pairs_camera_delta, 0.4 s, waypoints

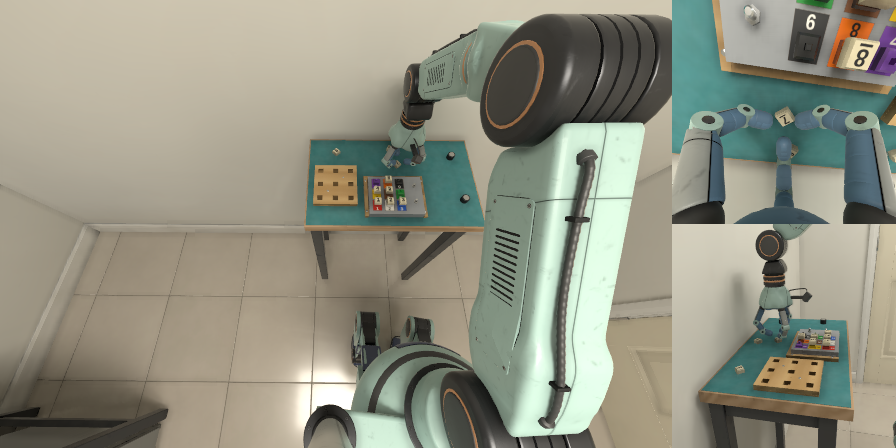R 186 -189 755, 0 42 91, -92 -35 16, 28, tips 0 -22 133, 19 11 132, -19 11 133. Base. Camera 1429, 0 -41 -91

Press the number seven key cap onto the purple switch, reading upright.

position x=+0 y=+6 z=+13 grip=-10 thumb thumb_x=+0 thumb_y=+6 thumb_z=+0 index index_x=-4 index_y=-2 index_z=+0 middle middle_x=+4 middle_y=-2 middle_z=+0 | base forward=+0 left=+0 turn_left=+0.0
